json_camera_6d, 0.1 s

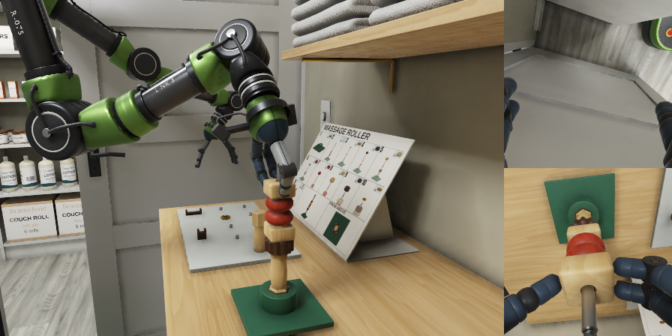R 43 37 581, 18 94 28, -25 -23 94, 43, tips 0 -31 130, 12 29 130, -12 29 130. L -132 -23 1352, 1 98 22, -89 11 -45, 126, tips 0 75 145, 12 -74 147, -12 -74 147. Base. Camera 378, -1 -98 -22
{"right": {"position": [0.043, 0.037, 0.581], "rotation": [-0.950, 0.243, -0.196, -0.253, -0.234, 0.939], "gripper": 0.043, "thumb": [0.000, -0.031, 0.130], "index": [0.012, 0.029, 0.130], "middle": [-0.012, 0.029, 0.130]}, "left": {"position": [-0.132, -0.023, 1.352], "rotation": [0.463, 0.189, -0.866, -0.886, 0.109, -0.450], "gripper": 0.126, "thumb": [0.000, 0.075, 0.145], "index": [0.012, -0.074, 0.147], "middle": [-0.012, -0.074, 0.147]}, "base": [0.000, 0.000, 0.000]}

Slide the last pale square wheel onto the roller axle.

{"right": {"position": [0.018, 0.024, 0.575], "rotation": [-0.950, 0.243, -0.195, -0.253, -0.234, 0.939], "gripper": 0.051, "thumb": [0.000, -0.035, 0.133], "index": [0.012, 0.033, 0.133], "middle": [-0.012, 0.034, 0.133]}, "left": {"position": [-0.132, -0.023, 1.352], "rotation": [0.463, 0.188, -0.866, -0.886, 0.110, -0.450], "gripper": 0.126, "thumb": [0.000, 0.075, 0.145], "index": [0.012, -0.074, 0.147], "middle": [-0.012, -0.074, 0.147]}, "base": [0.000, 0.000, 0.000]}
